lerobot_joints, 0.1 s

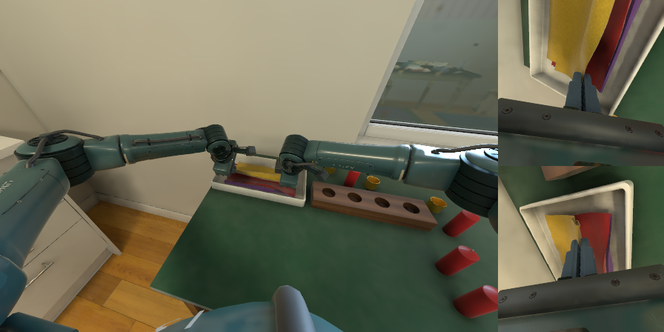R joints 90 15 -103 82 -117 70 -9, 583 -32 62, 47 -4 -88, -88 8 -48, 2. L joints 83 38 -93 90 61 -64 -35, 600 169 63, 49 -4 -87, -87 7 -49, 2. Torso joints 313. Base. Camera 114 16 482, 77 15 -62, 19 -98 0
{"right_j1.pos": 89.6, "right_j2.pos": 14.6, "right_j3.pos": -102.7, "right_j4.pos": 82.4, "right_j5.pos": -117.4, "right_j6.pos": 70.3, "right_j7.pos": -9.2, "right_grip.pos": 2, "left_j1.pos": 82.9, "left_j2.pos": 38.0, "left_j3.pos": -93.0, "left_j4.pos": 90.5, "left_j5.pos": 60.6, "left_j6.pos": -64.1, "left_j7.pos": -34.5, "left_grip.pos": 2, "t1.pos": 312.8, "forward.pos": 0.0, "left.pos": 0.0, "turn_left.pos": 0.0}

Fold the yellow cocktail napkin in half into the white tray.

{"right_j1.pos": 89.0, "right_j2.pos": 15.0, "right_j3.pos": -103.4, "right_j4.pos": 84.6, "right_j5.pos": -119.2, "right_j6.pos": 70.2, "right_j7.pos": -6.7, "right_grip.pos": 5, "left_j1.pos": 83.0, "left_j2.pos": 39.1, "left_j3.pos": -94.7, "left_j4.pos": 93.0, "left_j5.pos": 59.3, "left_j6.pos": -63.3, "left_j7.pos": -32.2, "left_grip.pos": 5, "t1.pos": 312.8, "forward.pos": -0.1, "left.pos": -0.1, "turn_left.pos": 0.0}
